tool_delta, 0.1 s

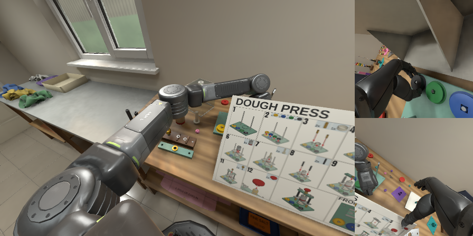R 468 132 199, 0 100 0, 41 0 91, 96, tips 15 -12 123, 21 106 124, 4 106 125, -13 107 122, -28 104 102. L 328 424 314, 18 98 6, -43 2 90, 37, tips 16 -19 125, 24 -71 126, 6 -72 125, -10 -43 56, -22 -42 51. Base. Head 40 36. Camera 464, -6 67 74, 100 10 0

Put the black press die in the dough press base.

R500500500500500500500 L501500505500500500485t501484497i498510498m500506498r500500500l501500500 E500500
